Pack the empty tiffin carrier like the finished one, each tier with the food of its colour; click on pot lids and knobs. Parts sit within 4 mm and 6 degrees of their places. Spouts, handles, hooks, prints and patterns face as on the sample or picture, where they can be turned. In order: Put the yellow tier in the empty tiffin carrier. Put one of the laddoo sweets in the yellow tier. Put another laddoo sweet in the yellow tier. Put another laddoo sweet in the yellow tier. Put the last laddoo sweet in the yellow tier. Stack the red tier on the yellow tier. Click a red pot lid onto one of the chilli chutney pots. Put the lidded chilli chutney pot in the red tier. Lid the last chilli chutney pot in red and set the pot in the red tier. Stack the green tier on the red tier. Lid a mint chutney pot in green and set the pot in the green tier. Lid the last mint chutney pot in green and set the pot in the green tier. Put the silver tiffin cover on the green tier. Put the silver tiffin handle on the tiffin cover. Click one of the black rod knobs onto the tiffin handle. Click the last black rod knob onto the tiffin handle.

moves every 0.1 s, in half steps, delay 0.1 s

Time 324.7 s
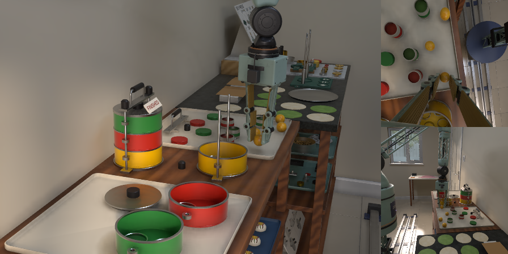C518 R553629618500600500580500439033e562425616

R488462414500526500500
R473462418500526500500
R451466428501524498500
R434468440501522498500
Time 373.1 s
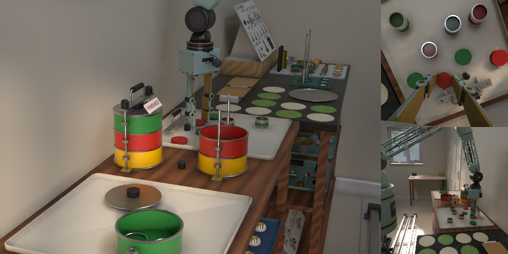C518 R509638685500600500425500433052e555446669

hold
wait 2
R505482498
R517464497
R541444492
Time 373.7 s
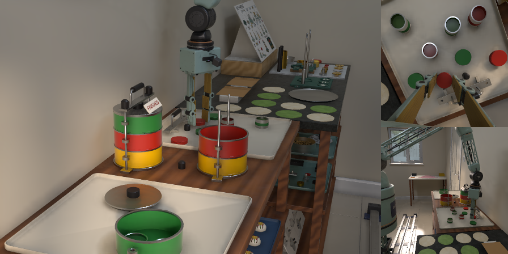C518 R509635684500600500425500433052e555445669

R563440486
R573438484
R572442486
R557462490
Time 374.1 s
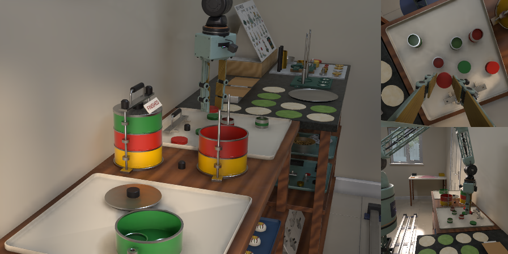C518 R524622681498600501425499433052e567427666

R538482493
R517498497
hold
hold
